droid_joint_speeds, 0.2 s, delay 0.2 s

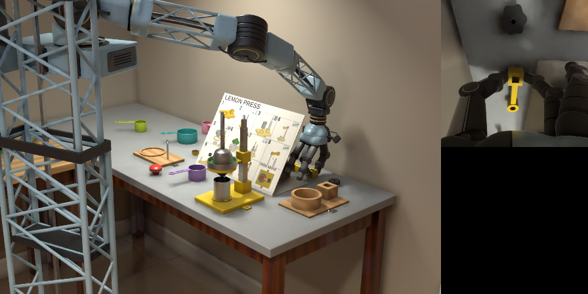R joints 61 98 54 53 108 -59 11, 696 -516 35, -4 2 -100, -93 37 5, 24, tips 0 -22 175, 30 106 171, 0 25 177, -30 106 171. Torso joints 772. Base. Camera -1373 -1223 851, 84 44 -32, 47 -88 1

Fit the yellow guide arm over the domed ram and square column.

[0.08, -0.15, 0.07, 0.03, 0.06, -0.18, -0.33, 0.94, 0.000, 0.000, 0.000, 0.000, 0.000, 0.000, 0.000, 0.000, 0.000, 0.000, 0.000, 0.000, 0.000, 0.000, 0.000, 0.00]
